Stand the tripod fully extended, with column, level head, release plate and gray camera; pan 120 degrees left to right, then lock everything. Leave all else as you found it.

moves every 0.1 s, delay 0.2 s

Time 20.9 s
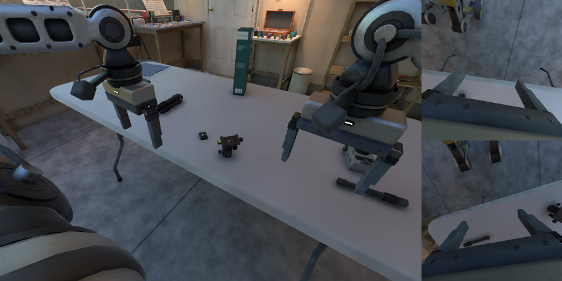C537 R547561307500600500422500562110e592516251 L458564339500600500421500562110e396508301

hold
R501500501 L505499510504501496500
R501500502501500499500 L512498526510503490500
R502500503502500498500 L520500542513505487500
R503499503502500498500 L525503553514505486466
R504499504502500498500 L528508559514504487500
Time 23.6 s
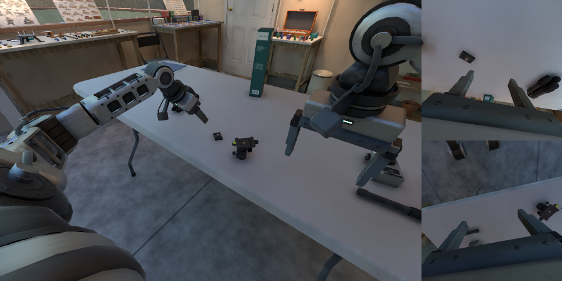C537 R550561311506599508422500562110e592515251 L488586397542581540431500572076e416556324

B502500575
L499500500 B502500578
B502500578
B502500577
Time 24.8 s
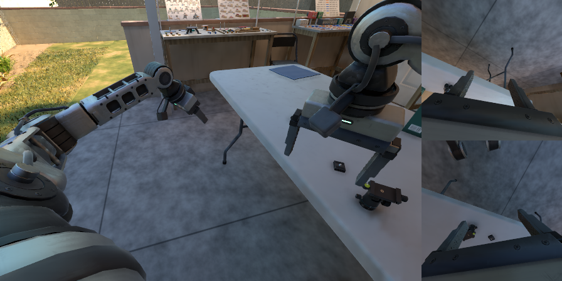C537 R550561311507599508422500562110e592515251 L487586398542581540431500573076e416556324

L502500500 B506500495
R501500500 B516500479
R502501501 B527499464
L502501501 B537499450
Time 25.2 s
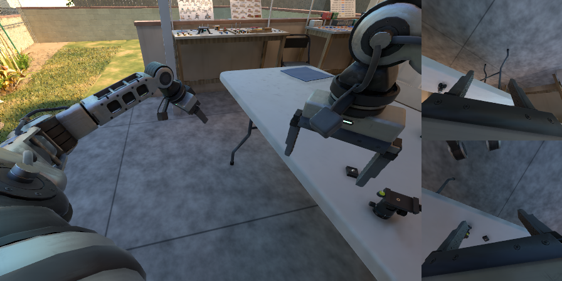C537 R550561311507599508422500562110e593515251 L488585398543581540431500572076e417556324

L502500500 B546498440
R501501500 L502500500 B551497433
B554496429
R501500499 B553496429
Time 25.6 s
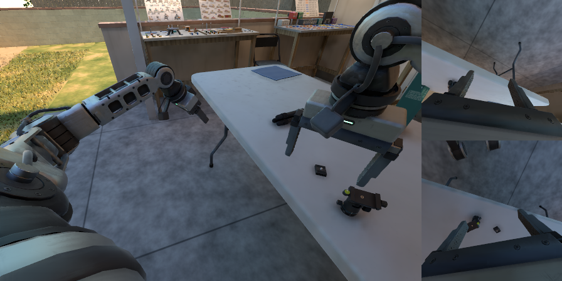C537 R550561311507599508422500562110e593515251 L488586398542581540431500572076e417556325

L501500500 B550497433
L500500500 B544498441
B536498452
B526499465
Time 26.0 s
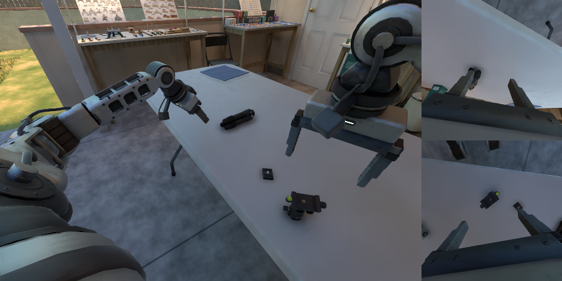C537 R550562311506599508422500562110e592515251 L489586397542582540431500572076e417556324

L498499499 B514499480
R498499500
L497499499
hold
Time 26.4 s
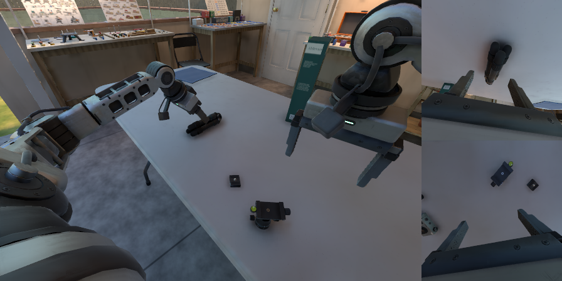C537 R550562311506599508422500562110e592515251 L488586397542582540431500572076e417556324

hold
hold
hold
hold
